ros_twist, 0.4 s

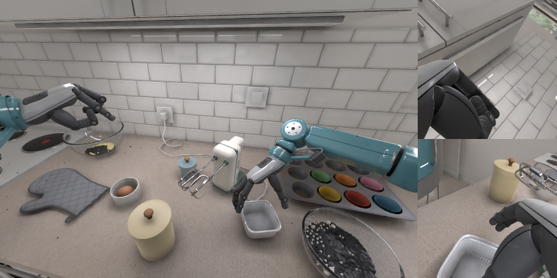R 436 -142 82, -46 -4 -89, -7 100 0, 96, tips 15 -18 120, 21 111 122, 4 111 123. L 517 240 311, 51 -58 -63, -33 54 -77, 0, tips 21 -44 80, 17 -48 124, 6 -43 75. Base. Head 0 31. Camera 161 0 466, 85 0 -52, 0 -100 0

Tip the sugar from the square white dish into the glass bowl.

right_twist: {linear: {x: -0.001, y: 0.000, z: 0.223}, angular: {x: 0.00, y: 0.00, z: 0.00}}
right_gripper: {position: 0.096}
right_thumb: {thumb_x: 0.000, thumb_y: 0.000, thumb_z: 0.000}
right_index: {index_x: 0.000, index_y: 0.000, index_z: 0.000}
right_middle: {middle_x: 0.000, middle_y: 0.000, middle_z: 0.000}
left_twist: {linear: {x: 0.000, y: 0.000, z: 0.000}, angular: {x: 0.00, y: 0.00, z: 0.00}}
left_gripper: {position: 0.000}
left_thumb: {thumb_x: 0.000, thumb_y: 0.000, thumb_z: 0.000}
left_index: {index_x: 0.000, index_y: 0.000, index_z: 0.000}
left_middle: {middle_x: 0.000, middle_y: 0.000, middle_z: 0.000}
cmd_vel: {linear: {x: 0.000, y: 0.000}, angular: {z: 0.000}}
head: {pan: 0.00, tilt: 0.00}
